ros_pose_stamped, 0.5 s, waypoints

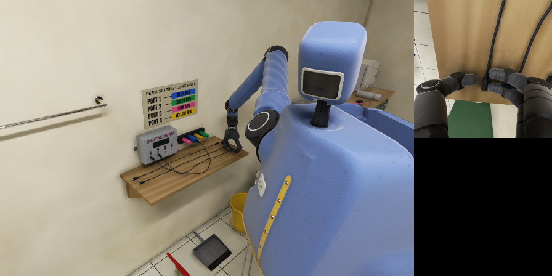R -24 -1010 883, -8 -7 -99, 63 -77 0, 20, tips 0 -22 159, 15 20 159, -15 21 160. Base. Camera 418 520 1778, -15 -88 -45, -99 15 3
pose: {position: {x: -0.0236, y: -1.0100, z: 0.8828}, orientation: {x: 0.941, y: 0.335, z: -0.050, w: 0.020}}
gripper: {position: 0.0198}
thumb: {thumb_x: 0.0000, thumb_y: -0.0219, thumb_z: 0.1586}
index: {index_x: 0.0152, index_y: 0.0200, index_z: 0.1588}
middle: {middle_x: -0.0152, middle_y: 0.0209, middle_z: 0.1602}
base: {forward: 0.0000, left: 0.0000, turn_left: 0.000}

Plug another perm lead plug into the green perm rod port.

pose: {position: {x: -0.0239, y: -1.0100, z: 0.8814}, orientation: {x: 0.941, y: 0.333, z: -0.051, w: 0.020}}
gripper: {position: 0.0110}
thumb: {thumb_x: 0.0000, thumb_y: -0.0179, thumb_z: 0.1586}
index: {index_x: 0.0152, index_y: 0.0155, index_z: 0.1598}
middle: {middle_x: -0.0152, middle_y: 0.0159, middle_z: 0.1602}
